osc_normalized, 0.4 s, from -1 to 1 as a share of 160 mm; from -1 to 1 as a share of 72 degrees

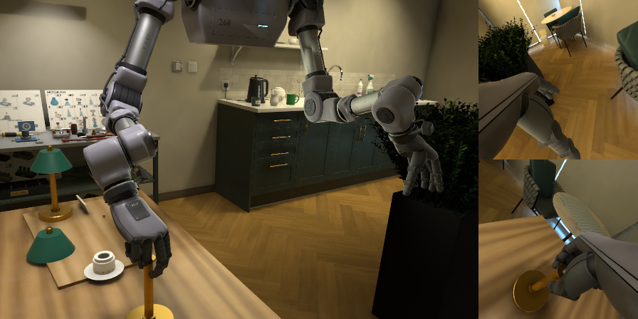R 458 -365 901, 0 -1 -100, 87 49 -1, 22, tips 15 28 125, 22 66 125, 5 65 125, -11 40 66, -27 37 60. L 534 282 1016, 19 -4 -98, 8 -100 5, 96, tips 15 12 123, 26 -105 124, 5 -106 125, -16 -106 122, -40 -102 103. Base. Camera 1093 -501 1303, -86 43 -27, 43 90 5

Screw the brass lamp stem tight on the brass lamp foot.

[-0.011, -0.005, 0.002, -0.004, 0.002, 0.594, 0.63, 0.000, 0.025, 0.000, 0.002, -0.024, -0.001, 0.000, -0.025, 0.000, 0.000, 0.000, 0.000, 0.000, 0.000, 0.000, 0.000, 0.000, 0.000, 0.000, 0.000, 0.000, -1.00, 0.000, 0.000, 0.000, 0.000, 0.000, 0.000, 0.000, 0.000, 0.000, 0.000, 0.000, 0.000, 0.000, 0.000, 0.000, 0.000, 0.000, 0.000]
